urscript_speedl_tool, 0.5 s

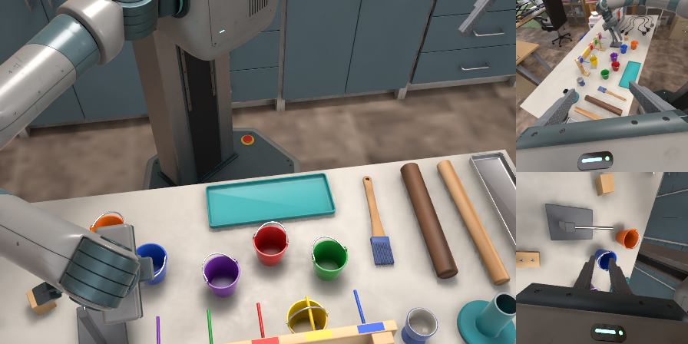R -203 778 400, -8 89 46, -15 -46 87, 33. L 385 524 658, -61 61 -51, -62 4 78, 128. Camera 881, 0 79 62, 100 0 0

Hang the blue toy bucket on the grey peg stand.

speedl(in_tool([0.001, 0.003, 0.074, -0.16, -0.02, 0.02]), a=5) # right
rq_move(190) # right
speedl(in_tool([0.000, 0.000, 0.000, 0.00, 0.00, 0.00]), a=5) # left
rq_move(0) # left
